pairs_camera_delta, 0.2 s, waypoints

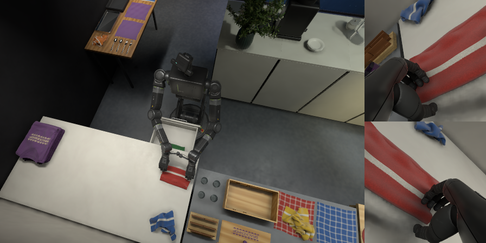R -134 386 1609, 2 44 90, -26 87 -42, 41, tips 15 19 124, 21 75 125, 4 75 125, -12 76 122, -27 77 109. L 52 439 1580, 2 43 90, 26 -87 41, 41, tips 15 -18 125, 21 -75 125, 4 -75 125, -13 -76 122, -27 -77 109. Base. Camera 2453, -4 -37 -93

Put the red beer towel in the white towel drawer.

R: position x=+0 y=+1 z=+2 rotation rx=+0.2 ry=+0.0 rz=+0.0 grip=+1 thumb thumb_x=+0 thumb_y=+0 thumb_z=+0 index index_x=+0 index_y=+1 index_z=+0 middle middle_x=+0 middle_y=+1 middle_z=+0 ring ring_x=+0 ring_y=-1 ring_z=-1 little little_x=+0 little_y=-1 little_z=+0 | L: position x=+0 y=+1 z=+2 rotation rx=+0.2 ry=+0.0 rz=+0.0 grip=+1 thumb thumb_x=+0 thumb_y=+0 thumb_z=+0 index index_x=+0 index_y=-1 index_z=+1 middle middle_x=+0 middle_y=-1 middle_z=+1 ring ring_x=+0 ring_y=+0 ring_z=+0 little little_x=+0 little_y=+0 little_z=+0
